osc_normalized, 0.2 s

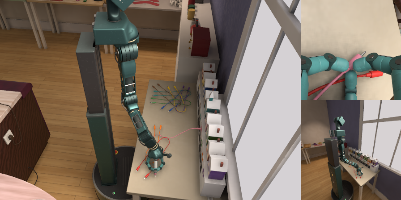R 218 -342 6, -5 -56 -83, -90 -34 28, 9, tips 0 -13 137, 11 6 136, -11 6 137. Base. Camera 105 -1119 1309, 7 74 -67, 100 -8 2

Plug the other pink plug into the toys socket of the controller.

[-0.001, -0.004, 0.006, 0.000, 0.000, 0.000, 1.00, 0.000, 0.030, -0.009, -0.033, -0.017, -0.020, 0.033, -0.020, -0.020, 0.000, 0.000, 0.000]
